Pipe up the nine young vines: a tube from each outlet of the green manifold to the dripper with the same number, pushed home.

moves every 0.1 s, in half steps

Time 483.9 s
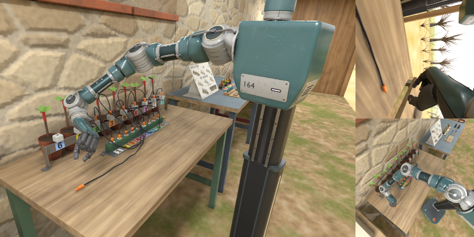C522 R417610419477569432594497466010t515529624i515565625m507543574r490540566l479539559e464526482

R497544474474536512500
R498532482482526510500
R502518489489516506500
R504508497
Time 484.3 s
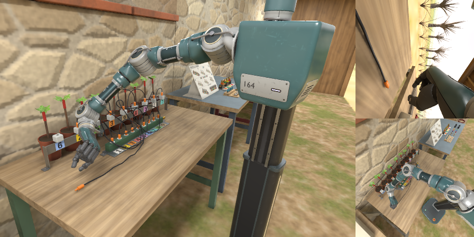C522 R416615415463560429588497452010t515529624i515565625m507543574r490540566l479539559e466529484

hold
hold
hold
R504516501
R504536501
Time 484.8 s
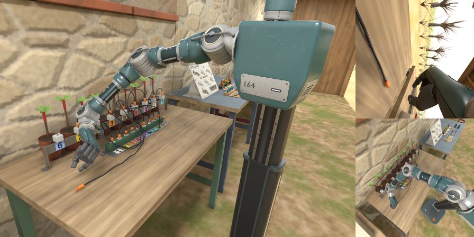C522 R416615416462559429587497451010t515529624i515565625m507543574r490540566l479539559e466530483

R504564501500502500500
R505580503
R505576503500502502500
R504560501
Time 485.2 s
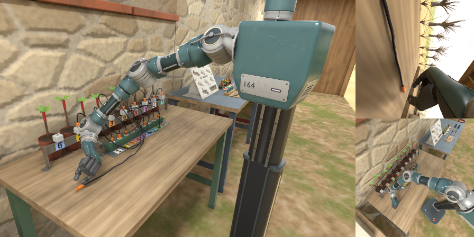C522 R416631416462559429587497450010t515529624i515565625m507543574r490540566l479539559e467542476

R504538499
R504522501
R502510502
hold
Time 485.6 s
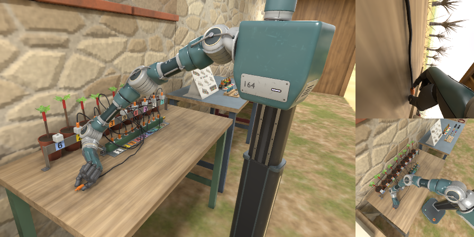C522 R416637416461559429587498450010t514529624i515565625m507543574r490540566l479539559e468548471

hold
Rt502502500i500497500
Rt502504500i501495500
hold
Rt502505500i501493500
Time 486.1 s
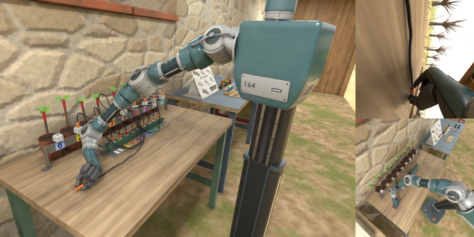C522 R416637416461559429587497450007t514531624i515564626m507543574r490540566l479539559e468548471

Rt501505500i501493499
Rt501505500i501492499
Rt501505500i501491499
R502502500502502500500t501505500
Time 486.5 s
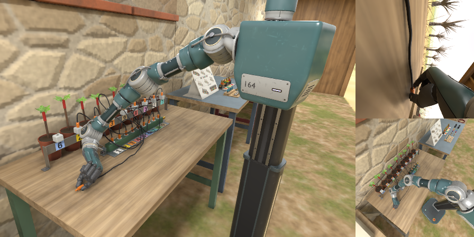C522 R416637416461559429587497450002t514535625i515561627m507543574r490540566l479539559e468548471

Rt501504499i501493498
Rt502510496i502487495m500500498r500500498l500501498
Rt503516494i504480492m500500497r500500497l501500497
Rt503517493i504478491
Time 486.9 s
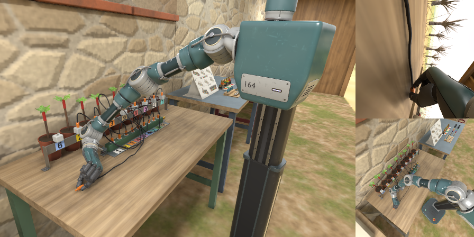C522 R416637416461559429586497450000t514537624i515560626m507544572r490540565l479539558e468548471

Rt502517494m500500497r500500497l501500497
Rm500500497r500500497
Rm500500497l500500498
R502494502m500500497r500500497l500500498
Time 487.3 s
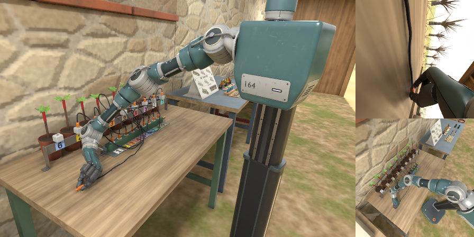C522 R416637416461559429586497450000t514538624i515560626m507544569r490540561l479539555e468548471

R502484502
R502468502504498499500t502514495i503482493m500500497r500501497l500501498
R502452502505494497500t501509497i502488496m500500497r500501497l500501498
R501438504515488493500t502508498i502490497m500500497
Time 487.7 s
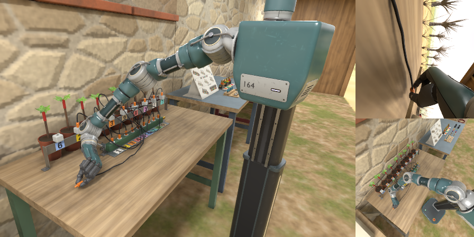C522 R416632416463561430587497451000t514536624i516559626m507544566r490541558l479540553e467542475

R499432506524480489500m500501498r499501498l500501499
R496430509534472485500t502510497i502489497m500501498l500501499
R495434513543466483500t501512496i502487496r499502499e466458466
R495434513550462484500t501514495i502486495e465462452
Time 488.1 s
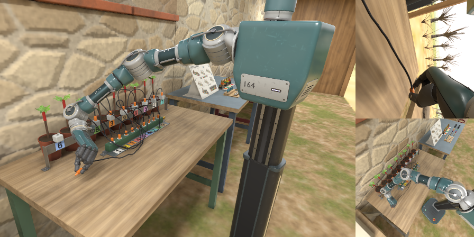C522 R416619419481579441595498467001t515536625i516559626m507545563r490542556l478541551e462531475

R497434513554460487500t501516495i502484494l500501500
R499436513556460492500t502517494i503482493
R500438510556460496500t502519493i503481492
R500438510557460500500
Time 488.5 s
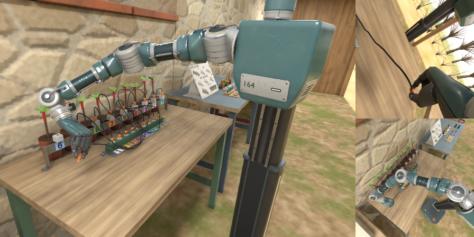C522 R415608423497595468600500491000t515536624i517558626m507545563r489543556l478542551e456524466

R502438510558460502500
R500440512555460507500
R499446515553460509500
R492458520545456511500
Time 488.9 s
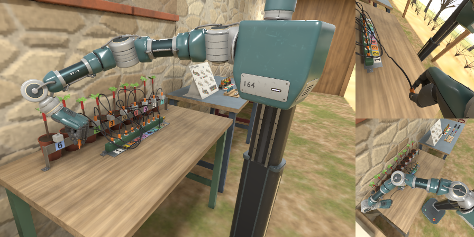C522 R414595428496599511597502523000t514536624i516558626m507545563r489543556l478542551e453518458

R483472526539450512500
R473486536531444512500
R466496542525440513500
R461504549519438512500t502516494i502484494
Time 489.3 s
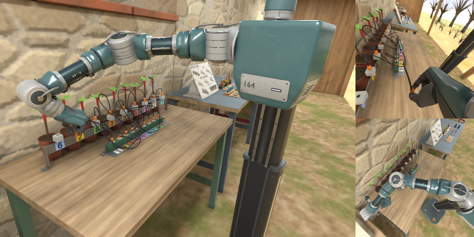C522 R407591435478593529581501558000t514536624i516558626m507545563r489543556l478542551e452515456

R459508549515438513500t502517493i503482493e505484525
R458508552513436516500t503519493e508488537
R456508552512436518500e515488550
R456508554510436518500i503481493e521496563
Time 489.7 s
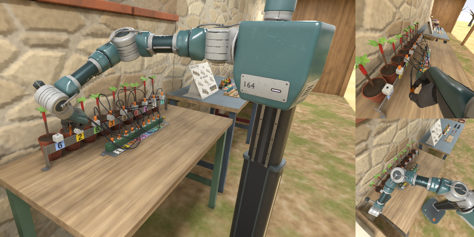C522 R396593446456587523547500588000t515536624i516558626m507545563r489543556l478542551e454512464

R458508554508438519500e526494568
R463508549504444518500
R468506541501452516500
R477504529500466512500t501518493
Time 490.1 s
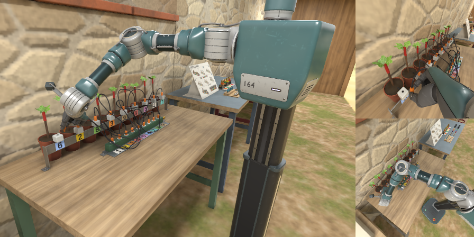C522 R387594455440580505509500600000t516537624i516559626m507545563r489543556l478542551e460512478

R486500519502478508500
R496498509501488506500t500515495i503483494
R501498504t499510497i502488496
Rt499508498i502490497
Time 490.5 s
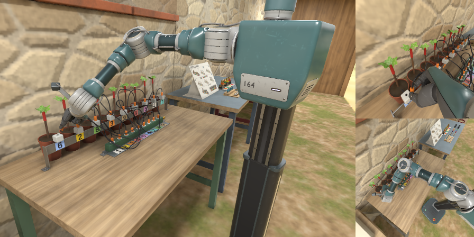C522 R385595457437577499498499600000t515537624i516559626m507545563r489543556l478542551e462512482

hold
R500500500500500498500t500509497
R484508501500500492500t501509497i502489496
R470514502501500485500
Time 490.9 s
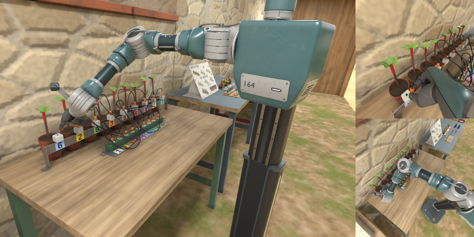C522 R383595458438579499498500600001t515536624i516559626m507545563r489543556l478542551e461512480

R467514501499500486500
R477508499500500490500
R492506500
R502504502500502498500
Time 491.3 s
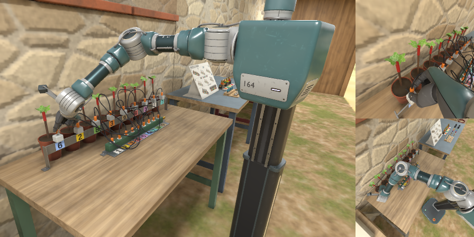C522 R378598458445583499498500600001t516536624i516558626m507545563r489543556l478542551e459513475

R504506501
R504506499500500500500
R502506500
R504504499
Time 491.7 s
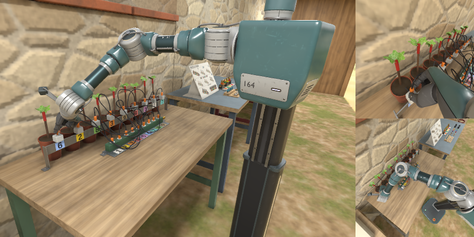C522 R378600458445584499498500600001t516536624i516558626m507545563r489543556l478542551e458513475

hold
hold
hold
R504500499t500511497i501487496m500500501
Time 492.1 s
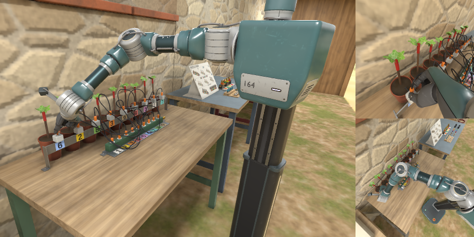C522 R378600458445583499498500600001t516536624i517558626m507545563r489543556l478542551e458513474

R504502497t501516495i502483494
R505506497t501518494i503481493
R506510499t501521492i504478491
R506514499t502523490i505475489m500500499
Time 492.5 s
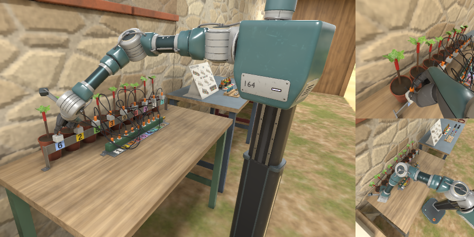C522 R379601458445583499499500600000t516537624i517558626m507545564r489543556l478542551e458514474

R506516499t502526489i504472487
R504516499t502529487i505469485
Rt502531485i507466483
R502504498
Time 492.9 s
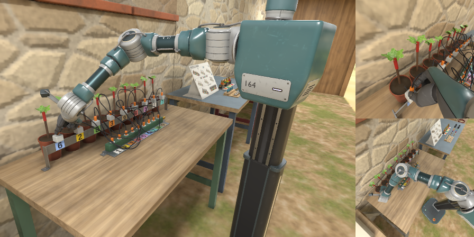C522 R379602458444583500499500600000t518538624i516558626m507545563r489543556l478542551e458514473

R500498498
R499496496
R501498496
hold
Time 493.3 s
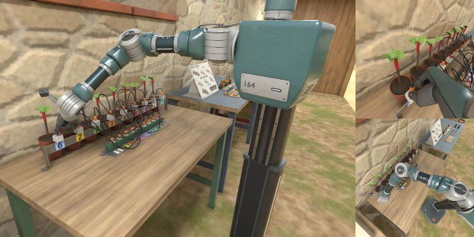C522 R379602458445584500499500600000t518537624i516558626m507545563r489543556l478542551e458514474

hold
R503498495
hold
R503502495
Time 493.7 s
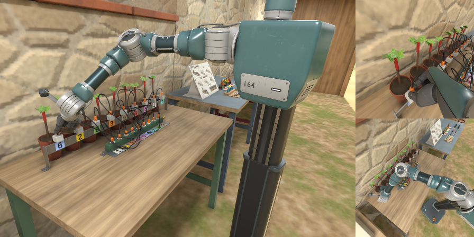C522 R379601458445584500499499600000t518538624i516558626m507545563r489543556l478542551e458514474

R503506495
R505512495
R505516495
hold
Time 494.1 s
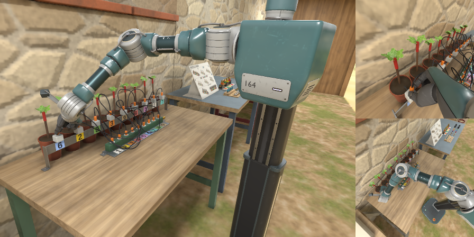C522 R379602458444583500499499600000t519538624i516558626m507545563r489543556l478542551e458514473

hold
R499506496
R499500494
R499500494
